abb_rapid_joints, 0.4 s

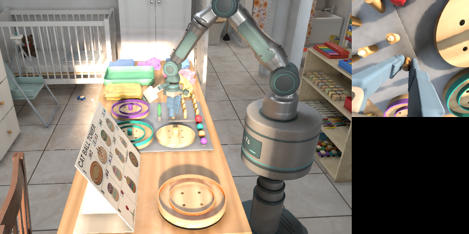R joints 38 37 112 1 31 21, 433 -309 45, 0 0 -100, 86 52 0, 16. Torso joints 170. Base. Camera 977 1077 823, -33 -82 -47, -93 37 1
MoveAbsJ [37.7,37.2,111.6,0.6,31.0,20.8], vmax, fine, tool0;
g_MoveTo 16.2;
Set_torso [170.1];
Set_base [0.0,0.0,0.0];

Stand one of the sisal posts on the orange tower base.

MoveAbsJ [35.8,31.7,113.4,0.5,34.7,22.8], vmax, fine, tool0;
g_MoveTo 11.4;
